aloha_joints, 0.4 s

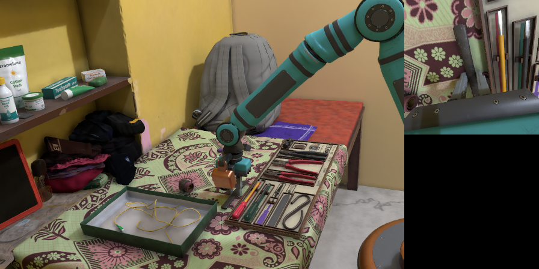R joints 36 18 116 0 46 -87, 593 -388 16, 0 0 -100, -78 63 0, 22. Base. Camera 932 830 725, -18 -91 -36, -97 23 -8
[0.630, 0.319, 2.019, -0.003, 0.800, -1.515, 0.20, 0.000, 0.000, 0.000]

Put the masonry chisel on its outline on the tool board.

[0.632, 0.289, 1.998, -0.002, 0.850, -1.518, 0.00, 0.000, 0.000, 0.000]
